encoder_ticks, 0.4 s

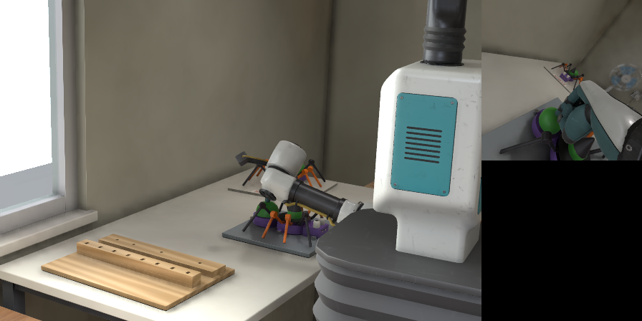R joints 12 20 92 -30 -74 68, 495 -473 82, 24 -28 -93, 40 -85 35, 0, tips 21 44 81, 18 45 124, 6 44 74, -10 41 67, -23 39 60. Torso joints 400. Base. Camera -299 1294 663, 43 -87 -24, -89 -45 3
2189,2270,3096,1702,1211,2820,0,21,44,81,18,45,124,6,44,74,-10,41,67,-23,39,60,400,0,0,2048

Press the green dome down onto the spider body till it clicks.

2185,2263,3066,1704,1230,2833,0,21,44,81,17,49,124,6,44,74,-10,40,67,-22,39,60,400,0,0,2048
